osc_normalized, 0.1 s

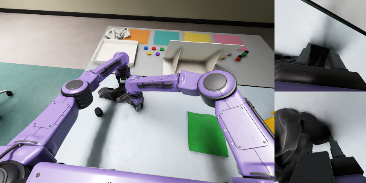R 485 58 18, -1 0 -100, -72 -69 0, 52. L 661 154 18, 0 0 -100, 22 -97 0, 54. Base. Head 6 54. Camera 123 7 680, 58 6 -81, 10 -100 0

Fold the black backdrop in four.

[0.000, 0.000, -0.007, 0.000, 0.000, 0.000, -0.11, 0.000, 0.000, -0.007, 0.000, 0.000, 0.000, -0.14, 0.000, 0.000, 0.000, 0.000, 0.000]
